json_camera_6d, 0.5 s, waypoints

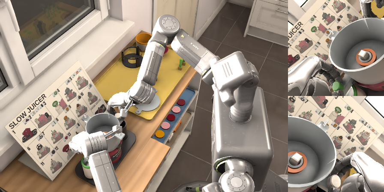R -106 84 1284, -2 67 75, -87 -39 32, 20, tips 14 31 124, 23 66 125, 6 66 125, -10 43 56, -22 42 51. L -209 211 1167, -1 67 74, 61 59 -52, 11, tips 15 -32 123, 24 -58 125, 5 -59 124, -10 -40 59, -21 -40 54. Base. Camera 1957, 0 -68 -74
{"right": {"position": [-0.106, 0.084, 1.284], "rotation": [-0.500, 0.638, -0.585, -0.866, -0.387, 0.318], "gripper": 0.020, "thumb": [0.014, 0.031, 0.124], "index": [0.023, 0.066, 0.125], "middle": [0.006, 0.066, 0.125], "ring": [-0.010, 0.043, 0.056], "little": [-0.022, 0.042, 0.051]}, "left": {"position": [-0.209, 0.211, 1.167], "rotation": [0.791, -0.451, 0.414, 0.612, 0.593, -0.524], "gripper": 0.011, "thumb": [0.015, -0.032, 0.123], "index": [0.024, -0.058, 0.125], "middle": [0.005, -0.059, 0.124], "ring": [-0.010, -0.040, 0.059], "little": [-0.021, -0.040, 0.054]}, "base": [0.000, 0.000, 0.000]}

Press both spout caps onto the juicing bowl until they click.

{"right": {"position": [-0.106, 0.081, 1.282], "rotation": [-0.500, 0.642, -0.582, -0.866, -0.382, 0.323], "gripper": 0.005, "thumb": [0.018, 0.058, 0.114], "index": [0.021, 0.052, 0.120], "middle": [0.006, 0.053, 0.120], "ring": [-0.011, 0.042, 0.056], "little": [-0.021, 0.042, 0.051]}, "left": {"position": [-0.210, 0.210, 1.165], "rotation": [0.791, -0.452, 0.412, 0.611, 0.585, -0.533], "gripper": 0.000, "thumb": [0.018, -0.059, 0.113], "index": [0.021, -0.045, 0.120], "middle": [0.005, -0.046, 0.118], "ring": [-0.010, -0.041, 0.057], "little": [-0.021, -0.041, 0.052]}, "base": [0.000, 0.000, 0.000]}
